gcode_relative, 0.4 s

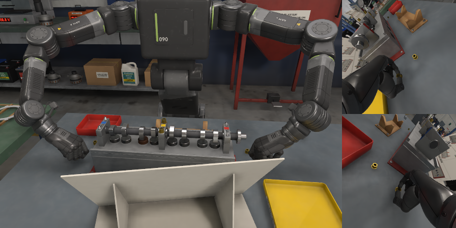R 450 -311 7, -1 0 -100, -1 100 0, 2, tips 19 34 106, 19 58 108, 7 45 63, -10 43 56, -22 42 51. L 415 336 17, 0 0 -100, -2 100 0, 2, tips 17 -34 106, 18 -58 108, 6 -44 63, -10 -43 56, -22 -42 51. Base. Camera 1079 128 582, -86 -13 -50, -13 99 -2

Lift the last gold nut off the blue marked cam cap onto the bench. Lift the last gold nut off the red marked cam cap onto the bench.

T1 G91 G1 X-0.3 Y0.2 Z-6.7 A0.0 B-0.2 C-0.1 S0.0
T2 G91 G1 X-0.5 Y0.0 Z-14.6 A0.0 B0.0 C-0.3 S0.0
